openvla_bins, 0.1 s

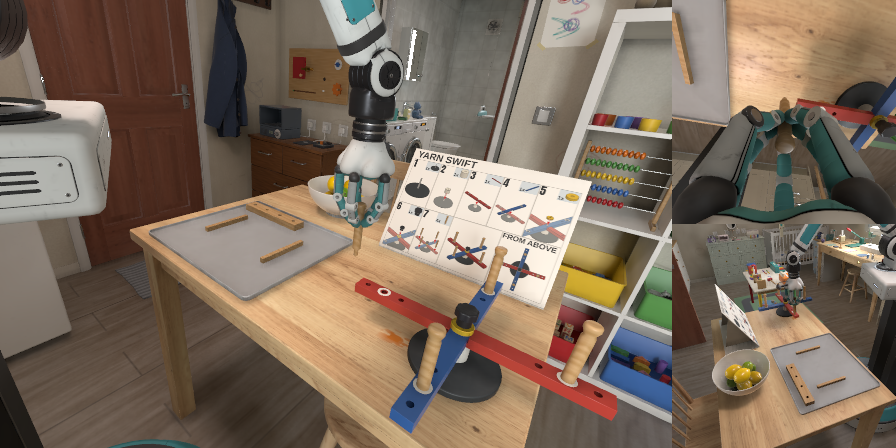R 45 -12 626, -8 91 40, 16 41 -90, 11, tips 0 -12 146, 13 -4 147, 9 12 146, -8 12 146, -12 -4 147. Base. Camera 1175, 8 -91 -40

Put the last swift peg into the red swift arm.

138 135 115 128 128 128 0 128 128 128 128 128 128 128 128 128 128 128 128 128 128 128 128 128 128
